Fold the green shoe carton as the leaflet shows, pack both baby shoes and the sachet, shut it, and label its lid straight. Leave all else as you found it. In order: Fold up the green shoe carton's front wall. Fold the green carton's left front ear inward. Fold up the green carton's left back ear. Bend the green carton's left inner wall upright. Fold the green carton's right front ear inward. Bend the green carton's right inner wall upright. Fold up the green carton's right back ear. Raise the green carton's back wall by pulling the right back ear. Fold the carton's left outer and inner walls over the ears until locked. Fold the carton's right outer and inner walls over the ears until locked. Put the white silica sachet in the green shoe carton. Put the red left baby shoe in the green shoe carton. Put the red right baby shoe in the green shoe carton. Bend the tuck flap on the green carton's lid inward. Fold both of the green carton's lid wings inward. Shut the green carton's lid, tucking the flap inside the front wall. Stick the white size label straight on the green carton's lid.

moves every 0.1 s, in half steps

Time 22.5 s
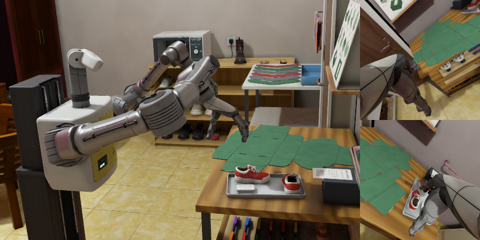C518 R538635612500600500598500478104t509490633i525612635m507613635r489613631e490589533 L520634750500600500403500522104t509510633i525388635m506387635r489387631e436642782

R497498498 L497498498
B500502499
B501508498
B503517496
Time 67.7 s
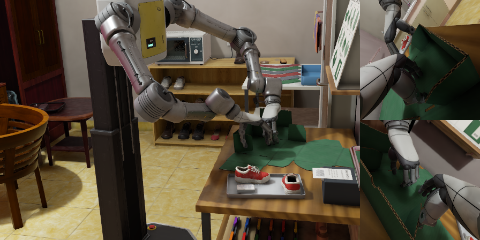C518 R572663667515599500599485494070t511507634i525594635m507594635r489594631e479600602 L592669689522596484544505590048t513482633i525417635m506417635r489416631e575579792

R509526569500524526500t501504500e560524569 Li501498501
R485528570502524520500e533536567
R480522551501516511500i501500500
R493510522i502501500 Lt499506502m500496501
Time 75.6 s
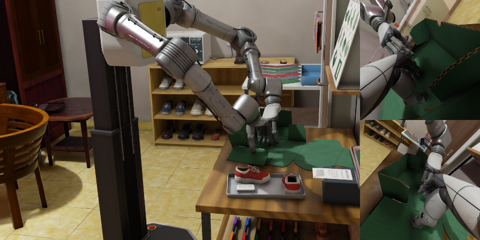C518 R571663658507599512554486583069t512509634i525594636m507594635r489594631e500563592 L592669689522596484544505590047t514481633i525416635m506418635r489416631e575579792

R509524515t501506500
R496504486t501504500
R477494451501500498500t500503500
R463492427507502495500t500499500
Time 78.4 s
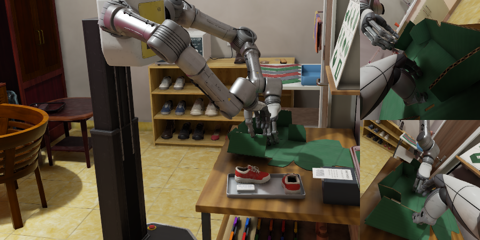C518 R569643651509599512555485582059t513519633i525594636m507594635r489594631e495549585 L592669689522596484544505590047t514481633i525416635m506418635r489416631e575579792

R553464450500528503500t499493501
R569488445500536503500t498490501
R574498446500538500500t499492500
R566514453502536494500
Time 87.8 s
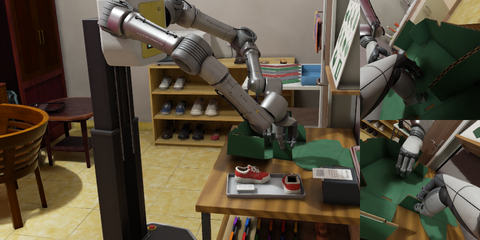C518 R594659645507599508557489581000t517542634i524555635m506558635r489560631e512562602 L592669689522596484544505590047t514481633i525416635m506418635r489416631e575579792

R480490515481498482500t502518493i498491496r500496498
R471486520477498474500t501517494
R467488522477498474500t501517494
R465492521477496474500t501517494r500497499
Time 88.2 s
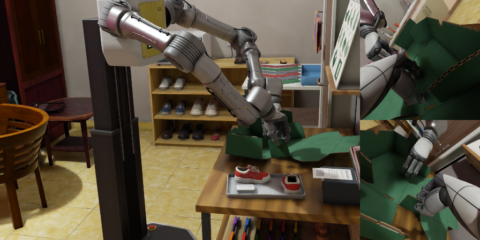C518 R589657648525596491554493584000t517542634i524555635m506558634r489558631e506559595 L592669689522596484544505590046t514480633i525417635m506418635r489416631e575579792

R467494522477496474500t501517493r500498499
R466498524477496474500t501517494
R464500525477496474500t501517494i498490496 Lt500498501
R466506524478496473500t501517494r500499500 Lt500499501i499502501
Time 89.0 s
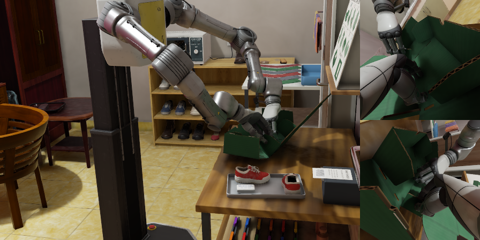C518 R578656655561571466548501588000t517542634i524556635m506557634r489557630e497568591 L592669689522596483544505589046t514480633i525418635m506417636r489416631e575579792

R471532518480494474500t500516494i498488495e483552512
R472538516478492473500t500516494e479560517 Li500499500
R474540513480492474500t500516494e481558518
R485532506487496484500t501517494i498489496m500497499
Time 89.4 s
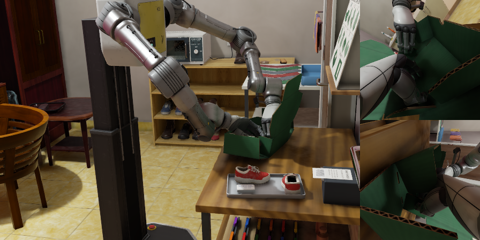C518 R572660659576552460544504590000t517543633i525557636m506556634r489557630e493578594 L592669689522596483544505589046t514480633i525418635m506417636r489416631e575579792

Rt501516494
Rt501516494m500497498
Rt501516494i497488495
R504514495t501514495i497489496m500498499
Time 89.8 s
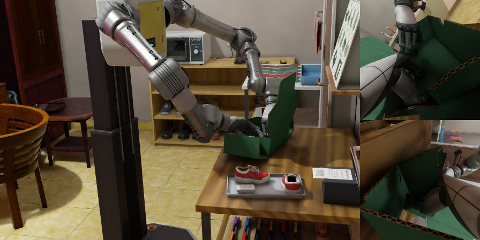C518 R572660659576551460544505590000t517543633i525558636m506556634r489557630e493580595 L592669689522596483544505589046t514480633i525418635m506417636r489416631e575579792

R497518498500506500500t501512496i498490496m500499499
R490522500500512500500t501510497i499491497m500499500
R496526499501510506500t501509497i499492497
R507530495503504510500t501509497r500501500
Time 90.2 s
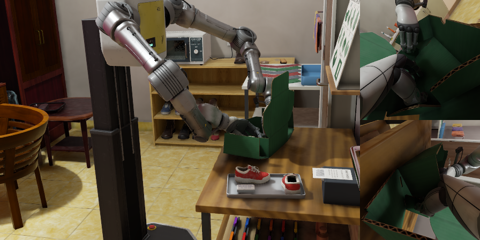C518 R571662659571556457549505587000t517543634i525557636m506557634r489557630e493581595 L592669689522596483544505589046t514480633i525418635m506417636r489416631e575579792

R514534488504502508500t501508497i499493497
R518536484504502508500t501508498
R519538482503502510500t501508498
R519538482503502510500t501508498i499495498m501500500r500501501
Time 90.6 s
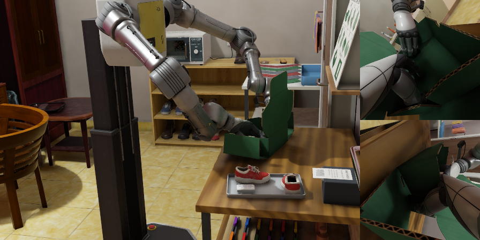C518 R572665658565564460549505587000t517541634i525556635m506556634r489558630e494579595 L592669689523596483545505589046t514480633i525418635m506417636r489416631e575579791

R517532485500502503500t501509497
hold
R506520492495500493500
Rt501508498m499500500r500499500
Rt501508498
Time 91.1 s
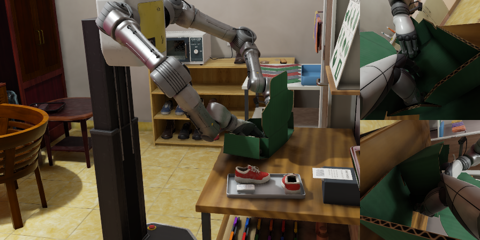C518 R574667657562568462549505587000t517542634i525557635m506557634r489558631e495579595 L592669689522596483545505589046t514480633i525418635m506417636r489416631e575579792

Rt501508498
Rt501508498r500499500
R506520489
hold
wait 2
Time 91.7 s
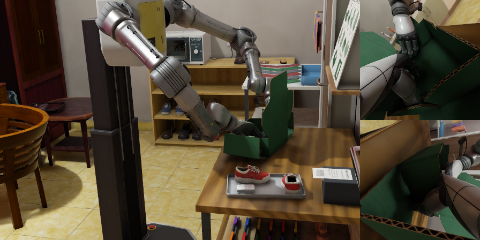C518 R573667657562568462549504587000t517542634i525557635m506557634r489557631e495579595 L592669689522596483545505589046t514480633i525418635m506417636r489416631e575579791

R510522490
R514526488493502492500
R516528487493502489500e497524513
R516528487e497524513
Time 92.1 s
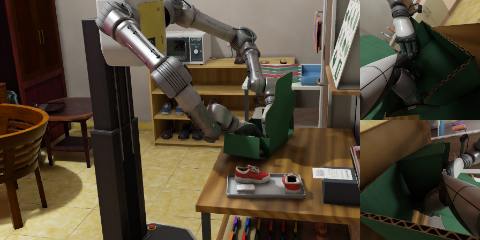C518 R575668656562568461549504587000t517542634i525557635m506557634r489557631e495579596 L592669689522596483545505589046t514480633i525418635m506417636r489416631e575579791

Re494524511
R505522494492500491500
hold
hold
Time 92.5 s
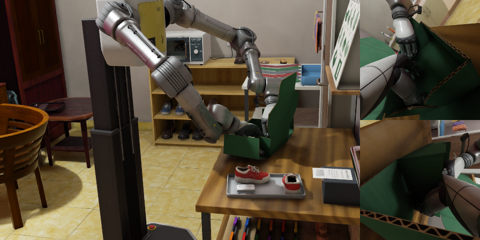C518 R576668656562568461549505587000t517542634i525557635m506557634r489557631e496579596 L592669689522596483545505589046t514480633i525418635m506417636r489416631e575579792

Rt501512496i498493497m500499499r500498499 L495502506497500508500t499502501i500499501m500499500
Rt503525489i497486494m500495497r500497499 L495464506494502508500t498509502i500492502m501492500r500493501
Rt505538480i495478489m500491495r500495498 L498428503491504505500t496521502i500484502m501480501r500481501
Rt505540477i495476488m500491495r500496498 L498406503492506504500t496525499i500477500m500474499r500474500
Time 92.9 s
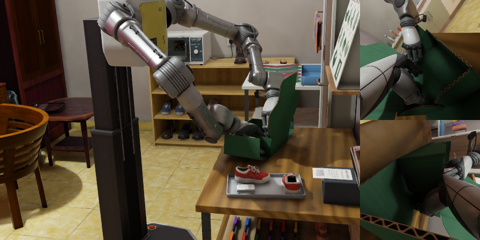C518 R576668656562568461549504587000t517543633i525556635m506556633r489554630e496578596 L592662690519596480546509589066t512490635i525409637m507408636r489407633e576574795

Rt505540477r500496498 L495406503495506503500t497520498i500479498m500479499r500480499
Rt505539477 L498410506495506503500i500487498
Rt505539478 L511426524488504508500
Rt505538478 L527442547483502512500
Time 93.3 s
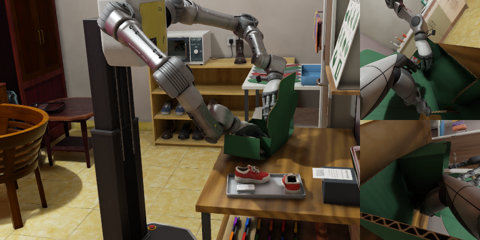C518 R576668656562568461549505587000t518544633i524557635m507556634r488554630e496578596 L593642693515595472548517586104t509510633i525387635m507387635r489387632e578564803

Rt505538478 L537462566478502515500r500499500
Rt505538478 L543476575473502517500
Rt505538478 L546486577472500519500
R499520494t505538478 L544492576473500517500e460546540
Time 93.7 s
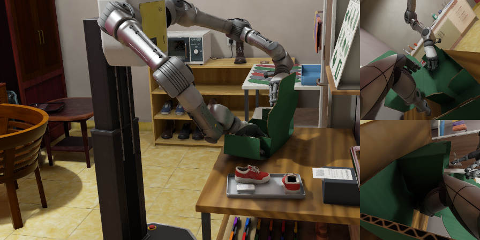C518 R576668656562568461549505587000t518544633i524557636m507556633r488554630e496578596 L601637708504589455546538580104t509510633i525388635m507387635r489386632e570569816

Rt505538478 L540508568472500516500
Rt505538478 L535528559472500516500
Rt505538478 L526556544475500516500
Rt505538478 L518576529478500515500
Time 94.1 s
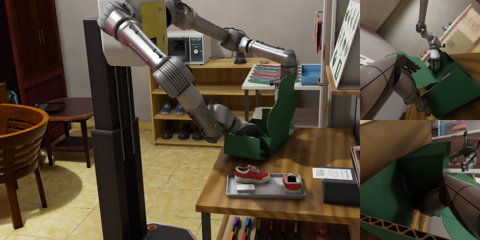C518 R576668656562568461549505587000t518544633i524557636m507556633r488554630e496578596 L608644719495579439541558571104t509510633i525388635m507387635r489386632e563581817

Rt505538478 L504588511484500510500e488568442
Rt505538478 L494590495491500505500e492554440
Rt505538478 L487570484e494540449
Rt505538478 L485544480e496526466
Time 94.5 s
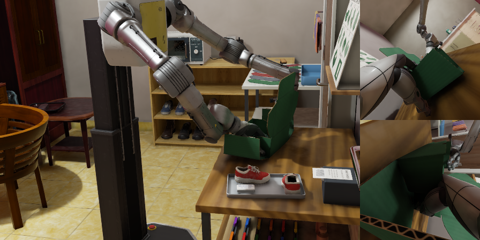C518 R576668656562568461549505587000t518544633i524558636m507556633r488554630e496578596 L606659718492574433539564566104t509510633i525388635m507387635r489386632e561594806

Rt505538478 L491520485502498501500e498510483
Rt505538478
Rt505538478
Rt505538478
Rt505538478 L497500498
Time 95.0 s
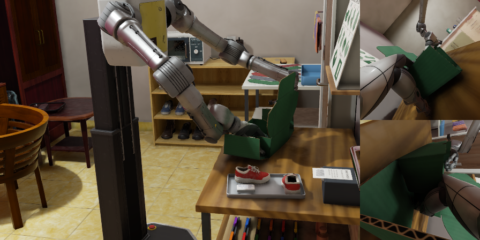C518 R576668656562568461549505587000t518544633i524558636m507556633r488554630e496578596 L606661717492574433538564567104t509510633i525388635m507387635r489386632e561595805

Rt505538478 L492502488
Rt505538478 L487502482
Rt505538478 L486498479497500500500
Rt505538478 L490492484496500502500
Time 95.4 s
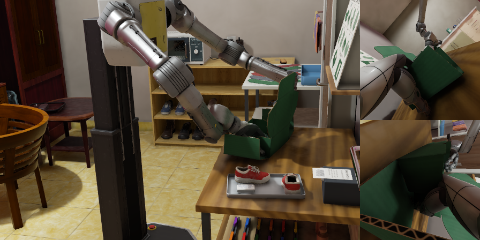C518 R576668656562568461549505587000t518544633i524558636m507556633r488554630e496578596 L604661714492574433538564567104t509510633i525388635m507387635r489386632e560596805

Rt505538478 L493476487491500505500e487518497
Rt505538478 L493460487484500508500
Rt505538478 L490454484481500511500
Rt505538478 L488454480480500512500e482524491
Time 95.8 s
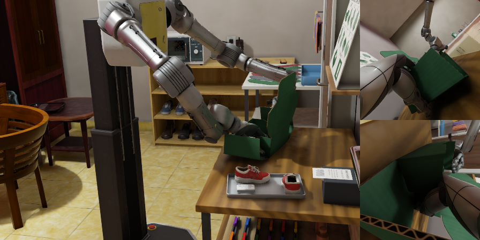C518 R576668656562568461549505587000t518544633i524558636m507556633r488554630e496578596 L602654711488567426534572560104t509512632i525388635m507387635r489386632e557599805

Rt505538478 L484458475480500512500t500498501
Rt505538478 L478464470483500509500e478528485
Rt505538478 L477470461t501496501e480524489
Rt505538478 L474478456499500502500
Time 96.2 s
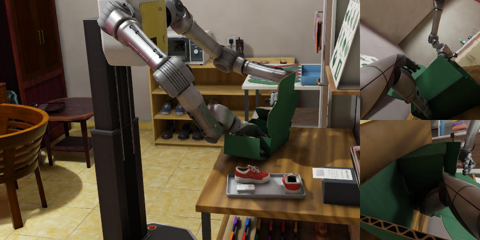C518 R576668656562568461549505587000t518544633i524558636m507556633r488554630e496578596 L599646706484558420529580552104t508513632i525388635m507387635r489386632e553604804

Rt505538478 L472486452509500495500t501495502
Rt505538478 L471494454517500491500
Rt505538478 L481498469513500493500
Rt505538478
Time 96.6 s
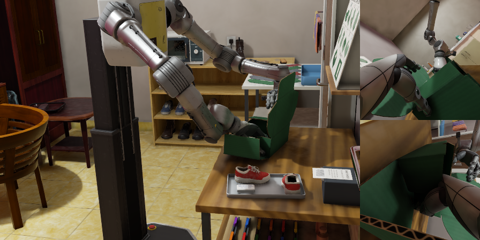C518 R576668656562568461549505587000t518544633i524558636m507556633r488554630e496578596 L594644697487565425533574558104t509510633i525388635m507387635r489386632e553603806

Rt505538478
Rt505538478
Rt505538478 Li501498499m500507500r500506500
Rt505538478 Li501503501m500519501r500515502
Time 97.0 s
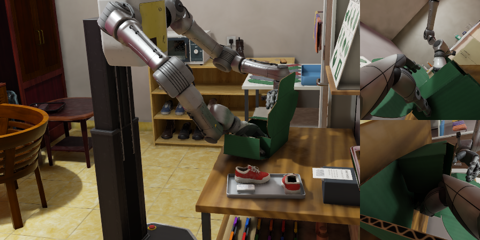C518 R576668656562568461549505587000t518544633i524558636m507556633r488554630e496578596 L593644697487565425533574559104t509510633i525388635m507389635r489388632e553603806

Rt505538478 Li502519504m500519500r500519502
Rt505538478 Li505520504m502511503r499518502
Rt505538478 Li504520503m501509503r499516501
Rt505538478 Li500519500m501509503r499515500
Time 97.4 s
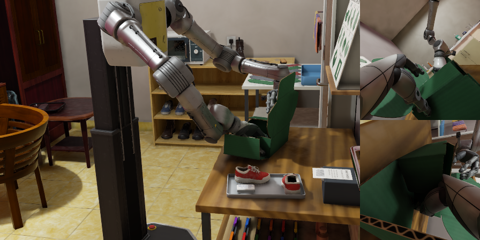C518 R576668656562568461549505587000t518544633i524558636m507556633r488554630e496578596 L593644697487565425533574559082t509510633i530414640m508410639r488414634e553603806

Rt505538478 Li497519499m500512501r500514500
Rt505538478 Lm500513500r501514499
Rt505538478 Li500502500m499514499r501513499
Rt505538478 Lm499514498r501513498
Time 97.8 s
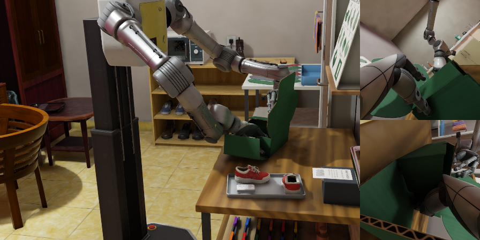C518 R576668656562568461549505587000t518544633i524558636m507556633r488554630e496578596 L593644697487565425533574559064t509510633i526433639m507426639r489432633e553603806

Rt505538478 Li501497500m499514497r500511498
Rt505538478 Li500501500m499513497
Rt505538478 Li499503499
Rt505538478 L498500496501500498500i499505499
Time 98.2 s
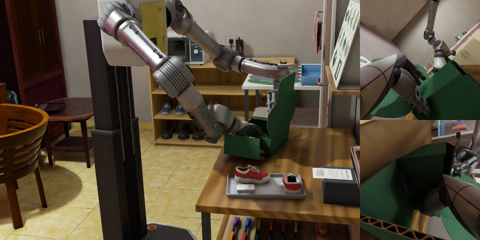C518 R576668656562568461549505587000t518544633i524558636m507556633r488554630e496578596 L593644697487565425533574559056t509510633i526434638m506441635r489440631e553603806

Rt505538478 L495506491511500493500i499503499
Rt505538478 L491512485523500487500i499504498
Rt505538478 L491514483531500484500
Rt505538478 L488516483531500484500i499504498e534456509
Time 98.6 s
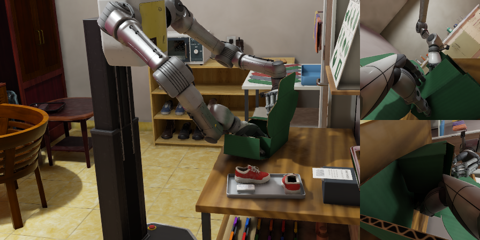C518 R576668656562568461549505587000t518544633i524558636m507556633r488554630e496578596 L593646696493576435538562568054t509510633i525439636m506442635r489441631e556599808

Rt505538478 L490518484529500482500i500503499
Rt505538478 L490522484528498481500
Rt505538478 L491522485527498478500
Rt505538478 L490522487527498478500i500501500
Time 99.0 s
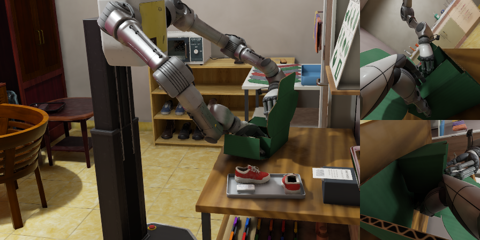C518 R576668656562568461549505587000t518544633i524558636m507556633r488554630e496578596 L591651693507589455546538581053t509511633i525442635m506442635r489441631e563589808

Rt505538478 L492524488527498478500
Rt505538478 L492522488525498482500
Rt505538478 L492516491514500488500i499499500e517482485
Rt505538478
